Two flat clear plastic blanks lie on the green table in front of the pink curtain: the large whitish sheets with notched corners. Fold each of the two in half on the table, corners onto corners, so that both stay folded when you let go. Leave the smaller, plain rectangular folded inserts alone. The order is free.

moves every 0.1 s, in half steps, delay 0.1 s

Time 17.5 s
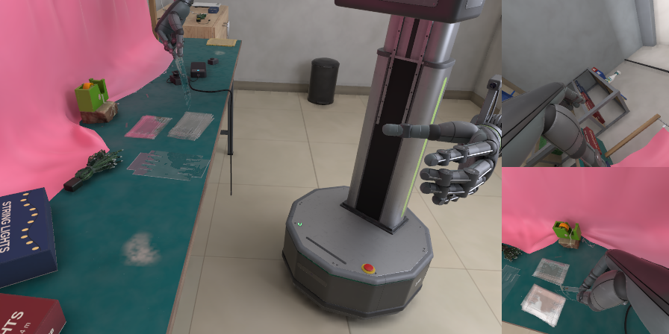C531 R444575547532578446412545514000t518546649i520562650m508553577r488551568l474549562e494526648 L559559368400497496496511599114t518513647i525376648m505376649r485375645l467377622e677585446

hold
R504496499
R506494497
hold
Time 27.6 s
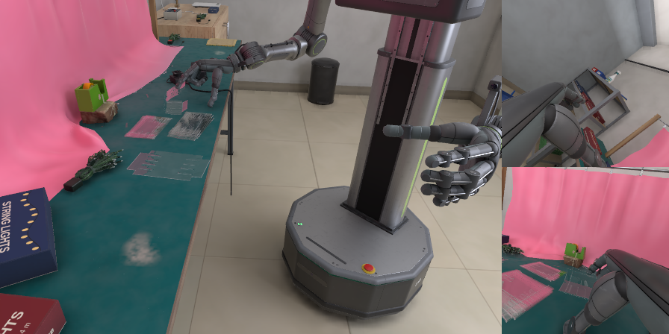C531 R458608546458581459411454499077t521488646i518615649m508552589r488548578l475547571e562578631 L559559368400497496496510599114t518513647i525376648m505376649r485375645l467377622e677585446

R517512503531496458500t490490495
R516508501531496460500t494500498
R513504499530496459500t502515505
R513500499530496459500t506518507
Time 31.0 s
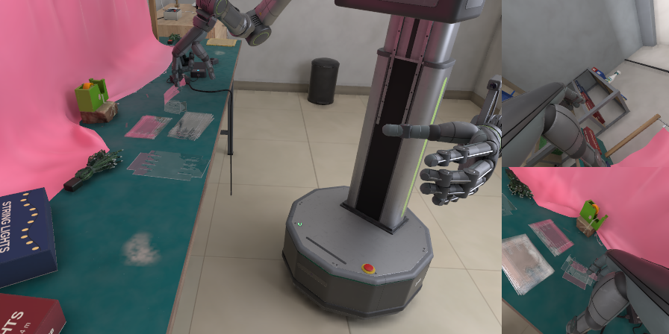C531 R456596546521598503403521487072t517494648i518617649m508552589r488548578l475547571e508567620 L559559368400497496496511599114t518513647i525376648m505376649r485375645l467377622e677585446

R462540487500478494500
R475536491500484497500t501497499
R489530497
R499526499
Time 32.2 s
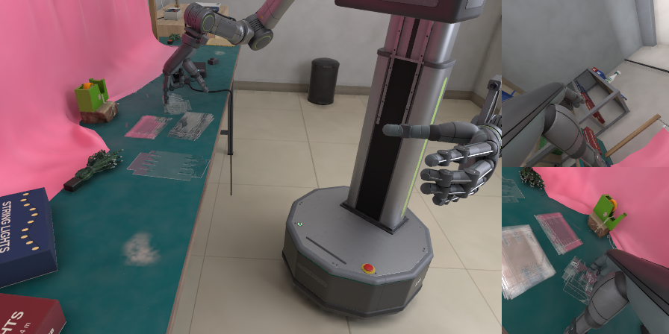C531 R450609544523597506406524476083t518487647i518625647m508552589r488548578l475547571e510571616 L559559368400497496496511599114t518513647i525376648m505376649r485375645l467377622e677585446

R490516499
R493512499i501498500
R497504500i501496501
R500488500i501495501
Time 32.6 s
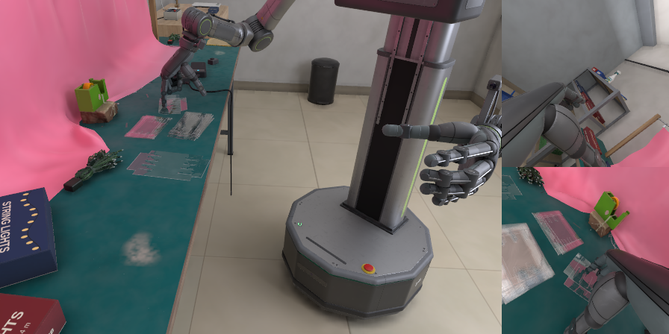C531 R448611544523597506406524476083t518487647i519624647m508552589r488548578l475547571e510571615 L559559368400497496496511599114t518513647i525376648m505376649r485375645l467377622e677585446

R501472501i500494502
R501452501i500493502
R501434501i500493502
R501418501i500499501
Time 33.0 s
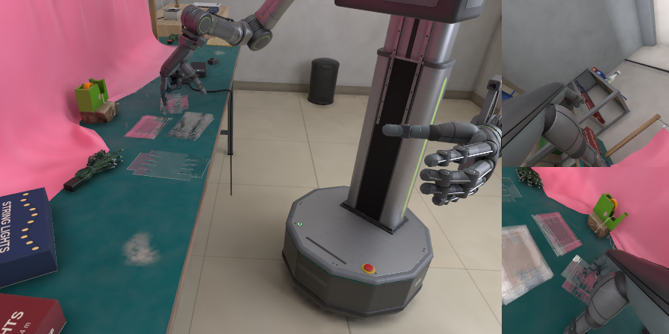C531 R448607544523597506406524476080t518487647i519617649m508552589r488548578l475547571e507569616 L559559368400497496496511599114t518513647i525376648m505376649r485375645l467377622e677585446

R501410501i499506499
R501428499i499508498
Ri500506498
Ri500503499
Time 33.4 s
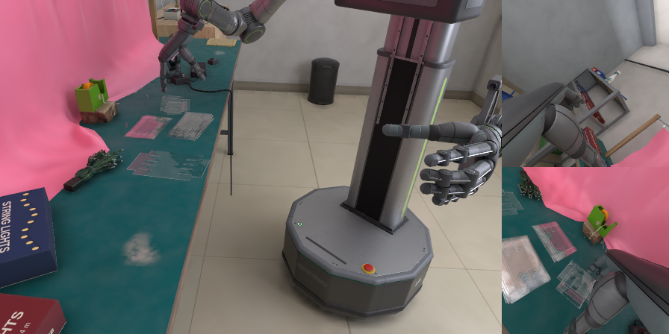C531 R448595544523597506406524476082t518487647i518622648m508552589r488548578l475547571e501563619 L559559368400497496496511599114t518513647i525376648m505376649r485375645l467377622e677585446

hold
hold
hold
hold
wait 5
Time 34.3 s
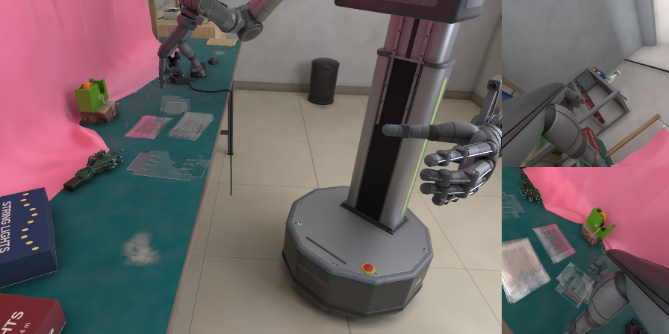C531 R448594544523597506406524476083t518487647i518624648m508552589r488548578l475547571e500562618 L559559368400497496496511599114t518513647i525376648m505376649r485375645l467377622e677585446

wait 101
Rt515509503i501507497m500500505r500500501
Rt551539498i505523489m498510533r500499516l500500502
Rt569575479i509533482m496558560r497527555l497506531
Rt551600455i511535475m497611540r491587558l487543552
Rt500600444i508521482m500612502r491622517l482589534
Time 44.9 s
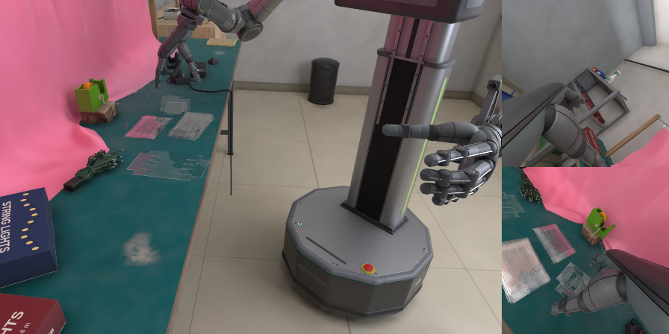C531 R448594544523597506406524476060t582539638i525652634m504582642r487556619l472546590e500562618 L559559368400497496496511599114t518513647i525376648m505376649r485375645l467377622e677585446

Rt478566459i505513487m502569476r495590488l481589502
Rt475531482i502507492m501523484r500538480l486552482
Rt487508498m500511490r500510491
R503498497499498501500t494502500i501504496m500507493r500507493l498507492
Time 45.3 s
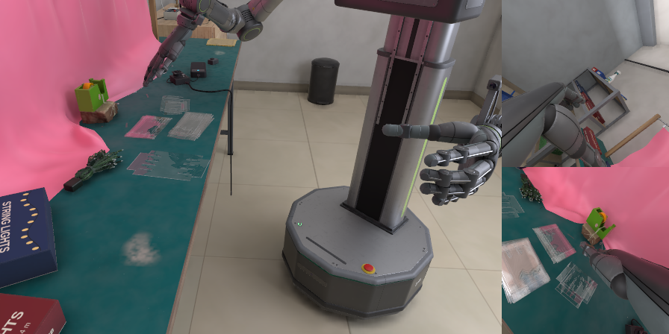C531 R448594544523597506406524476032t570622588i531667620m505676628r480665623l454640608e500562618 L559559368400497496496511599114t518513647i525376648m505376649r485375645l467377622e677585446

R514510463497488506500t497501500r499506494
R526522421494478514500t496502499l499504496
R537532381493468518500t495502500i500502498m500501499
R541536363491464523500t501500500i500500499
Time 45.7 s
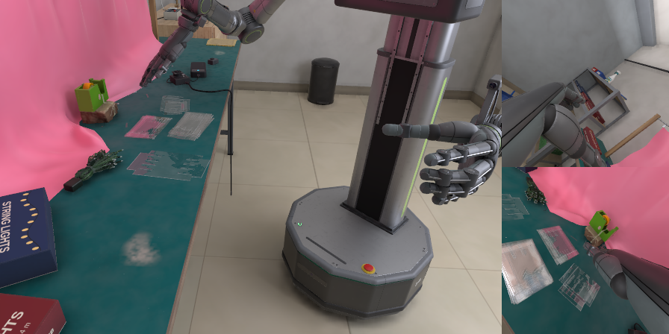C531 R449596538519598506407520469034t564624589i532671616m505682622r479672616l453646601e505570610 L559559368400497496496511599114t518513647i525376648m505376649r485375645l467377622e677585446

R544538357491462525500i500500499
R546540359491462525500i500502498
R546540359491460525500t499500500i500503496
R546540359490460524500t501500500
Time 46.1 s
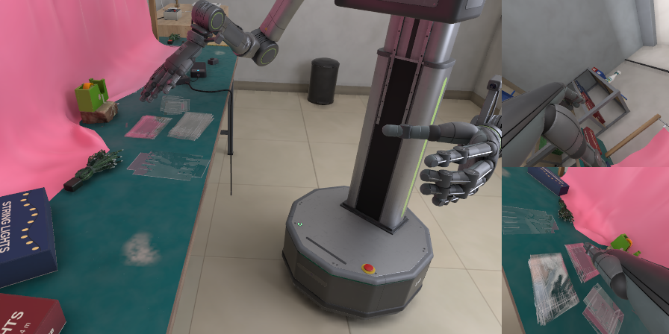C531 R455603516506600504414507450035t566624589i532670617m505683621r479672616l453646601e520584588 L559559368400497496496510599114t518513647i525376648m505376649r485375645l467377622e677585446

R544542360490460524500t500500499
R543544361489462525500t501500500i500502498
R541550369490464524500i500503497
R538558377490464524500
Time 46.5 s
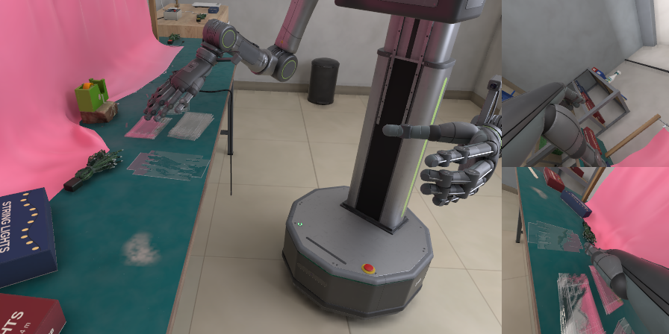C531 R461609493493600499426494433035t566624588i532670617m505683621r479672616l453646601e536590570 L559559368400497496496510599114t518513647i525376648m505376649r485375645l467377622e677585446

R534568393490468521500i500502497
R528576410490470518500
R521572434491476514500
R516564456493484510500i500502498
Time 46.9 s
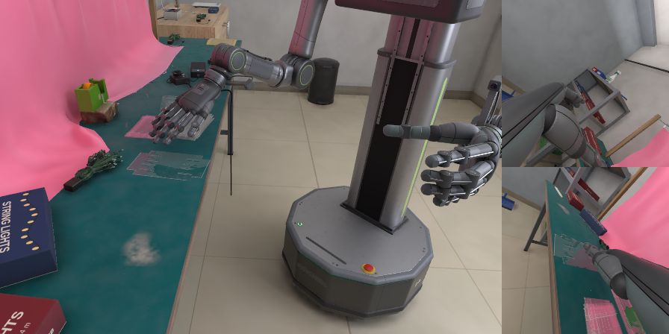C531 R466620476483598493440484421035t567624589i531670617m505683621r479672616l453646601e546591560 L560559368400497496496510599114t518513647i525376648m505376649r485375645l467377622e677585446

R509554477
R504546493497496503500
R503532500i501501498
Ri500500499
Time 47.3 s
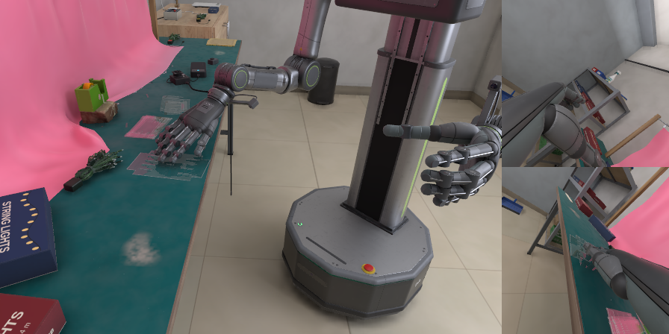C531 R467628471480597490445480419036t567624589i532672614m505683621r479672616l453646601e548591560 L560559368400497496496510599114t518513647i525376648m505376649r485375645l467377622e677585446

Ri500499501
hold
Rm501498502
Ri500498502m501498503
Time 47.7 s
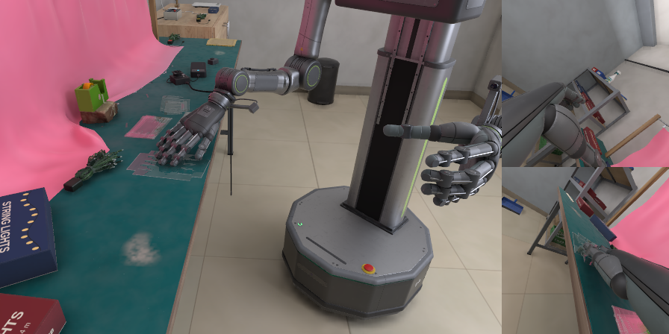C531 R467629471479597489445479419037t567624589i532672614m504684620r479672616l453646601e549591560 L560559368400497496496510599114t518513647i525376648m505376649r485375645l467377622e677585446

hold
R494502506501488499500i500498502m502497503
R490502510501474499500
R486502511501464499500
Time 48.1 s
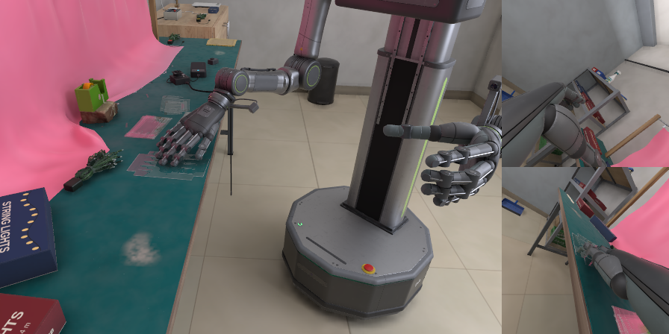C531 R467629472479597488449479417036t566624589i531671614m505683620r479672616l453646601e547591562 L560559368400497496496510599114t518513647i525376648m505376649r485375645l467377622e677585446

R484502513501458499500i501498502m502497503
R487500513501456499500
R487502513501454499500i501498502
R491502511501454499500m502497504
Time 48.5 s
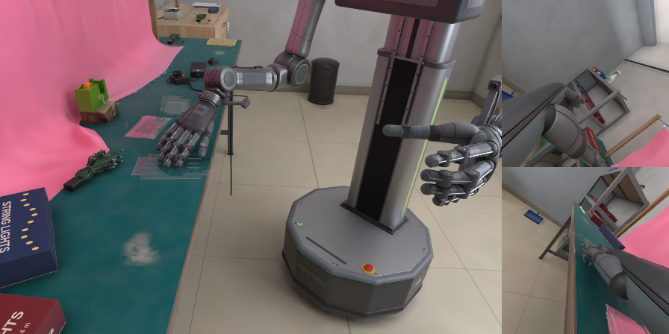C531 R465629473482597484469479407035t566624589i532671615m505683621r479672616l453646601e537590567 L559559368400497496496510599114t518513647i525376648m505376649r485375645l467377622e677585446

R491502511501454499500i500498503
R493500510504454499500
R494500511504454499500
R496500510504454499500
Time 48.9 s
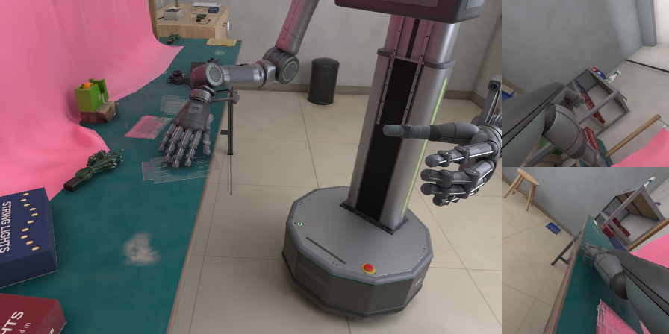C531 R463629474486597480492479403035t566624589i532671615m505682621r479672616l453646601e528587570 L559559368400497496496510599114t518513647i525376648m505376649r485375645l467377622e677585446

R497502508503454497500i501498502
R500502508503454497500m502498503
R501500507503456500500
R501490507503466500500
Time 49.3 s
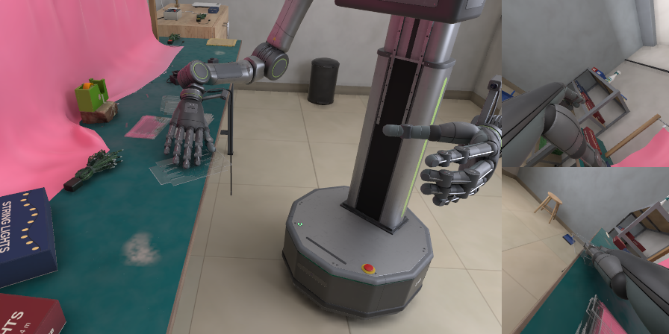C531 R463629474492597477515478403036t566624589i532671615m505683621r479672616l453646601e519584570 L559559368400497496496510599114t518513647i525376648m505376649r485375645l467377622e677585446

R503474506m502497503
R504454504501492499500m502498502
R508436503496502499500i500501499m501499500
R520438500486510494500m499502498
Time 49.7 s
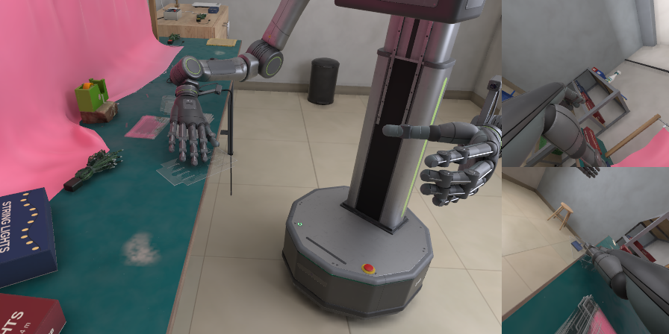C531 R464624475494597477523479405033t566624589i532669617m507680624r479672616l453646601e516583571 L559559368400497496496510599114t518513647i525376648m505376649r485375645l467377622e677585446

R531450500477518491500m498502497
R541464499467524487500i499501499
R545472497462530487500
R548476497460532486500
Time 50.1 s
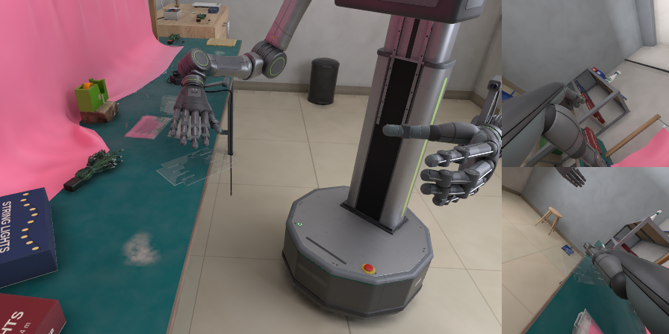C531 R469617474495593464511464407035t566624589i532671615m505682621r479672616l453646601e523586577 L559559368400497496496510599114t518513647i525376648m505376649r485375645l467377622e677585446

R548478497459532487500
R550478499459532487500
R550480499458532486500
R550480499458532486500
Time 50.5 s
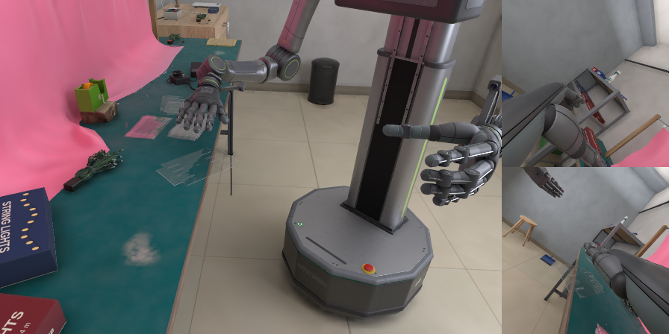C531 R477613472494584445492445417035t566624589i532671615m505682621r479672616l453646601e537590583 L559559368400497496496510599114t518513647i525376648m505376649r485375645l467377622e677585446

R551480497458532486500
R551482497459532487500
R551480497459532487500
R550482496459532487500
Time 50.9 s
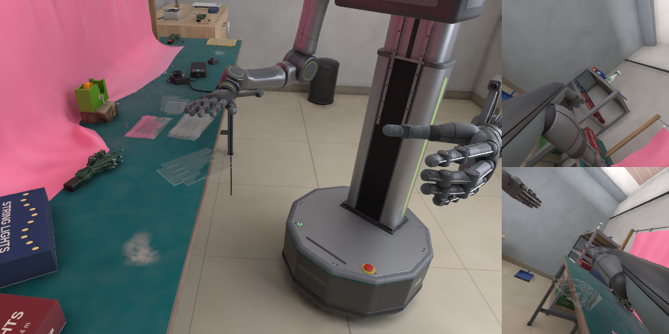C531 R484610471489570429475429434035t566624589i532671615m505682621r479672616l453646601e555592584 L559559368400497496496510599114t518513647i525376648m505376649r485375645l467377622e677585446

R551482494459532487500
R551482494460532486500
R550482496462530487500
R537486497472524489500
